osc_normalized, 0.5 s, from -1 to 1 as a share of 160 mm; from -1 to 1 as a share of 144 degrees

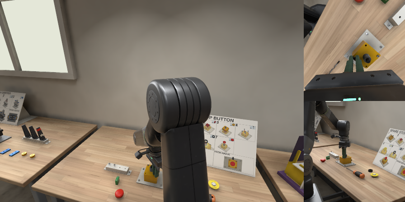R 401 250 68, 0 0 -100, 56 83 0, 7. Base. Camera -85 41 639, 85 40 -34, 43 -90 0

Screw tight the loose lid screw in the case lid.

[-0.002, -0.003, -0.001, 0.000, -0.002, -0.449, 0.99, 0.000, 0.000, 0.000]
